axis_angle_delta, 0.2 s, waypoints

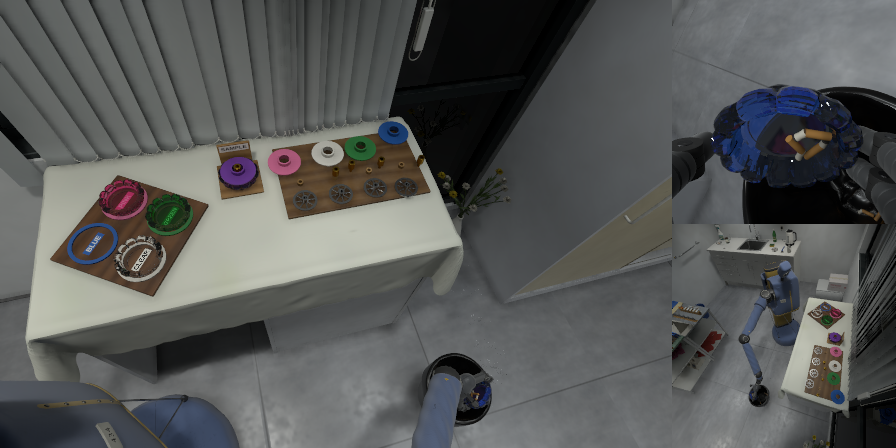R 896 -804 365, 38 -58 -72, -81 18 -56, 115, tips 0 -70 177, 15 66 178, -15 69 178. Base. Camera 361 -396 1908, 45 25 -86, 58 -81 7

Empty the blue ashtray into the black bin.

position: 0.6 1.3 -0.5; rotation: -0.82 0.21 0.53 18.9; gripper: 10.0; thumb: 0.0 1.7 0.1; index: 0.0 -1.5 0.0; middle: 0.0 -1.3 0.1
base: 0.0 0.0 0.0
